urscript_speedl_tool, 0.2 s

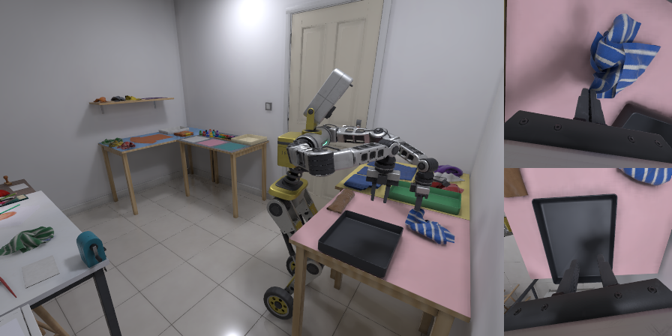R 502 458 885, 0 100 0, 87 0 -49, 34. L 763 576 1016, 0 100 0, -52 0 -86, 2. Base. Camera 1429, -1 34 94, 100 2 0

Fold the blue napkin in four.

speedl(in_tool([-0.001, 0.000, -0.089, 0.00, 0.00, 0.00]), a=5) # right
rq_move(177) # right
speedl(in_tool([0.001, -0.002, -0.088, 0.00, 0.00, 0.00]), a=5) # left
rq_move(255) # left
set_base([0.000, 0.000, 0.00])
